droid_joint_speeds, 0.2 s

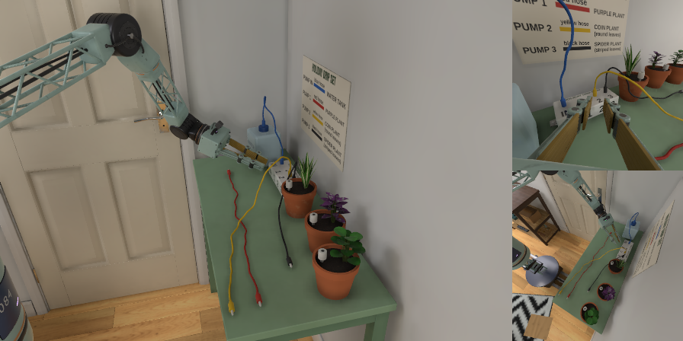R joints -51 73 77 -86 67 -24, 869 550 102, 80 -47 -37, -55 -83 -13, 30. Torso joints 232. Camera 572 -754 776, 19 86 -47, 97 -22 -3

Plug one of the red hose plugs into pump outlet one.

[0.05, -0.34, -0.12, 1.10, -0.44, -0.25, 0.83, 0.000]
